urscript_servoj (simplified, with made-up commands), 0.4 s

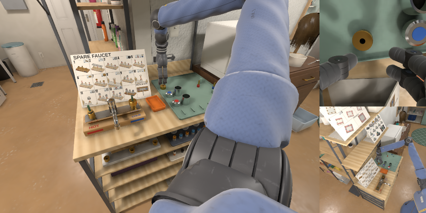R joints -9 119 -7 96 -69 26 -32, 572 -797 85, 1 0 -100, -69 73 0, 46, tips 0 -35 176, 15 34 178, -15 33 178. Torso joints 551. Base. Head -56 37. Camera 101 -82 520, 44 -66 -61, -83 -56 0
servoj([-0.1555, 2.0722, -0.1221, 1.6714, -1.2121, 0.4565, -0.5617])
rq_move(178)
set_thumb([0.000, -0.035, 0.176])
set_index([0.015, 0.034, 0.178])
set_middle([-0.015, 0.033, 0.178])
set_torso([0.551])
set_base([0.000, 0.000, 0.0000])
set_head([-0.9790, 0.6501])

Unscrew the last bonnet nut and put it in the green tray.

servoj([-0.1115, 2.1242, -0.1099, 1.8082, -1.1933, 0.4730, -0.1291])
set_thumb([0.000, -0.036, 0.176])
set_base([0.000, 0.000, -0.0002])
